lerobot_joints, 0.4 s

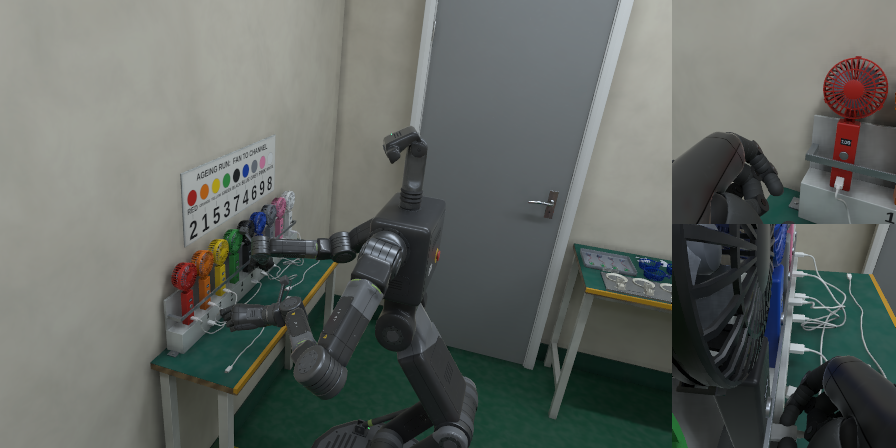R joints 48 3 -45 59 -11 -99 142, 616 -173 91, 54 -4 -84, -18 -98 -7, 0, tips 14 36 105, 19 58 109, 7 45 63, -10 43 56, -22 42 51. L joints 10 59 -45 129 -25 -64 129, 441 251 161, 67 -34 -66, -67 -66 -34, 12, tips 18 -28 107, 17 -66 108, 6 -44 74, -10 -40 66, -22 -39 60. Torso joints 352. Base. Camera -256 1358 1023, 30 -87 -38, -93 -36 7
{"right_j1.pos": 48.3, "right_j2.pos": 3.2, "right_j3.pos": -44.6, "right_j4.pos": 59.2, "right_j5.pos": -11.3, "right_j6.pos": -99.0, "right_j7.pos": 141.9, "right_grip.pos": 0, "right_thumb_x.pos": 13.6, "right_thumb_y.pos": 36.0, "right_thumb_z.pos": 105.2, "right_index_x.pos": 18.6, "right_index_y.pos": 57.6, "right_index_z.pos": 109.2, "right_middle_x.pos": 6.7, "right_middle_y.pos": 44.8, "right_middle_z.pos": 62.7, "right_ring_x.pos": -10.3, "right_ring_y.pos": 43.5, "right_ring_z.pos": 55.9, "right_little_x.pos": -22.0, "right_little_y.pos": 41.7, "right_little_z.pos": 50.8, "left_j1.pos": 9.8, "left_j2.pos": 58.9, "left_j3.pos": -45.3, "left_j4.pos": 129.1, "left_j5.pos": -25.1, "left_j6.pos": -64.1, "left_j7.pos": 128.8, "left_grip.pos": 13, "left_thumb_x.pos": 17.5, "left_thumb_y.pos": -27.7, "left_thumb_z.pos": 106.5, "left_index_x.pos": 17.4, "left_index_y.pos": -66.3, "left_index_z.pos": 107.6, "left_middle_x.pos": 5.8, "left_middle_y.pos": -43.5, "left_middle_z.pos": 74.1, "left_ring_x.pos": -10.2, "left_ring_y.pos": -40.2, "left_ring_z.pos": 66.1, "left_little_x.pos": -21.6, "left_little_y.pos": -39.1, "left_little_z.pos": 60.0, "t1.pos": 352.4, "forward.pos": 0.0, "left.pos": 0.0, "turn_left.pos": 0.0}

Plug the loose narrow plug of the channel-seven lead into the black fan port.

{"right_j1.pos": 46.6, "right_j2.pos": 5.4, "right_j3.pos": -46.1, "right_j4.pos": 63.8, "right_j5.pos": -11.9, "right_j6.pos": -98.5, "right_j7.pos": 139.3, "right_grip.pos": 0, "right_thumb_x.pos": 19.6, "right_thumb_y.pos": 54.5, "right_thumb_z.pos": 94.5, "right_index_x.pos": 22.4, "right_index_y.pos": 38.2, "right_index_z.pos": 95.1, "right_middle_x.pos": 6.6, "right_middle_y.pos": 44.8, "right_middle_z.pos": 62.6, "right_ring_x.pos": -10.5, "right_ring_y.pos": 43.7, "right_ring_z.pos": 55.5, "right_little_x.pos": -21.6, "right_little_y.pos": 41.7, "right_little_z.pos": 50.8, "left_j1.pos": 9.7, "left_j2.pos": 58.9, "left_j3.pos": -45.3, "left_j4.pos": 129.1, "left_j5.pos": -25.1, "left_j6.pos": -64.1, "left_j7.pos": 128.8, "left_grip.pos": 13, "left_thumb_x.pos": 17.5, "left_thumb_y.pos": -27.4, "left_thumb_z.pos": 106.8, "left_index_x.pos": 17.3, "left_index_y.pos": -66.2, "left_index_z.pos": 107.6, "left_middle_x.pos": 5.7, "left_middle_y.pos": -43.6, "left_middle_z.pos": 74.1, "left_ring_x.pos": -10.2, "left_ring_y.pos": -40.4, "left_ring_z.pos": 65.6, "left_little_x.pos": -21.3, "left_little_y.pos": -39.0, "left_little_z.pos": 59.4, "t1.pos": 352.5, "forward.pos": 0.0, "left.pos": -0.1, "turn_left.pos": 0.0}
